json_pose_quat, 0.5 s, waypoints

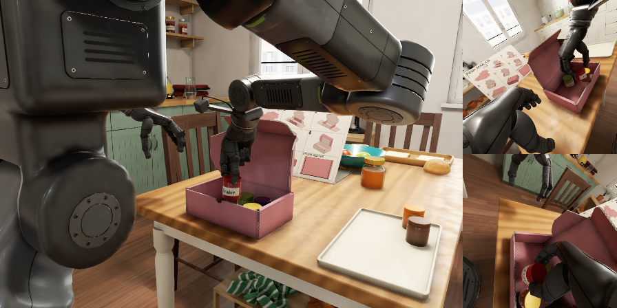R 405 20 115, -11 -10 -99, 61 78 -15, 38, tips 16 19 124, 24 71 125, 7 73 126, -10 43 56, -22 42 51. L 390 244 153, 0 -25 -97, -84 52 -13, 76, tips 15 -1 124, 21 -92 125, 4 -92 125, -13 -93 122, -28 -94 107. Base. Camera -218 -454 353, 78 59 -22, 61 -79 1
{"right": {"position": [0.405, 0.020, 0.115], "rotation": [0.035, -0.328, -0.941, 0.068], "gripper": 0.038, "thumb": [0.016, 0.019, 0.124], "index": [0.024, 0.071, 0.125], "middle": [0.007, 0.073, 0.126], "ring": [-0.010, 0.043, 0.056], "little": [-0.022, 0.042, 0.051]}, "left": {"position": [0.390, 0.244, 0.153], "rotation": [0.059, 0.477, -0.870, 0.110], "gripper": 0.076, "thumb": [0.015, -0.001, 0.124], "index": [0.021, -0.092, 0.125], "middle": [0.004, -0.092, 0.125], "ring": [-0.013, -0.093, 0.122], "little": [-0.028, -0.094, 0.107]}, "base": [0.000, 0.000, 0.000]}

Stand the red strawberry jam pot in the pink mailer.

{"right": {"position": [0.408, 0.024, 0.056], "rotation": [0.033, -0.328, -0.942, 0.064], "gripper": 0.023, "thumb": [0.017, 0.032, 0.122], "index": [0.023, 0.065, 0.124], "middle": [0.006, 0.066, 0.124], "little": [-0.021, 0.041, 0.052]}, "left": {"position": [0.390, 0.243, 0.153], "rotation": [0.058, 0.477, -0.870, 0.110], "thumb": [0.016, -0.001, 0.124], "little": [-0.028, -0.095, 0.107]}}
